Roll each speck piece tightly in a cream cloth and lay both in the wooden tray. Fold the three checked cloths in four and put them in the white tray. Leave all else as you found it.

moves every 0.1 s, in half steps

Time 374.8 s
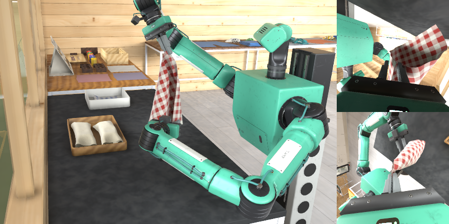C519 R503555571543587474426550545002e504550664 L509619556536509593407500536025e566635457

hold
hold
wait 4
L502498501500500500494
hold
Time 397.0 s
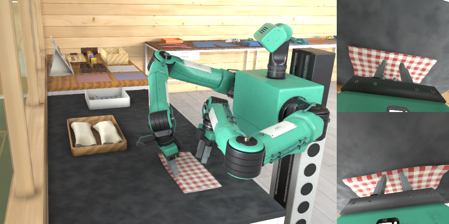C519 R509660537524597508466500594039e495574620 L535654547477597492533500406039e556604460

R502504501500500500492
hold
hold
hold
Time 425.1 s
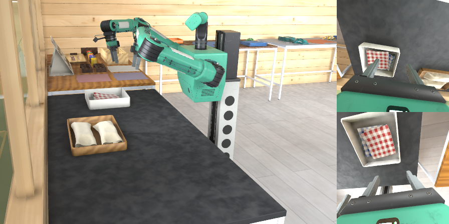C519 R422603777517598498466508594078e451556862 L455606744482598492532498405078e483565658

R537476528500498504500 L547478473505500496500
R523484517 L530486483
R511492509 L517492491501500498500
R506496501500500500503 L506496497501498498503
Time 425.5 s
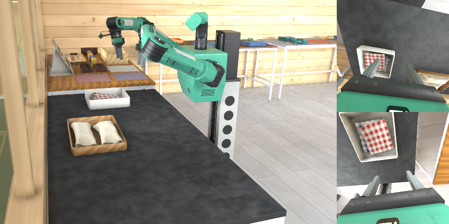C519 R427599781515599498465508593078e454556868 L462603740483598494532500405078e486564653

R503498499
L503498499500500500500
hold
hold
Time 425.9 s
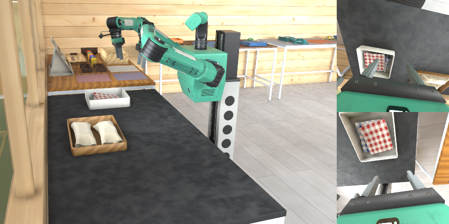C519 R427599781515599498465508593081e454556868 L462603740484599495532500405081e486564653

hold
hold
hold
hold
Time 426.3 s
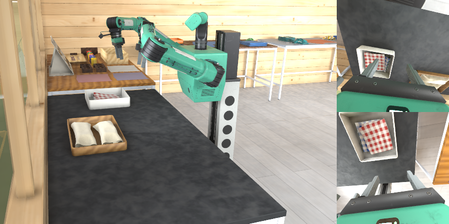C519 R427599781515599498465508593081e454556868 L462603740484599495532500405081e486564653

hold
hold
hold
hold
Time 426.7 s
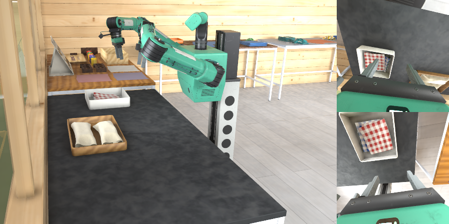C519 R427599781515599498465508593081e454556868 L462603740484599495532500405081e486564653

done
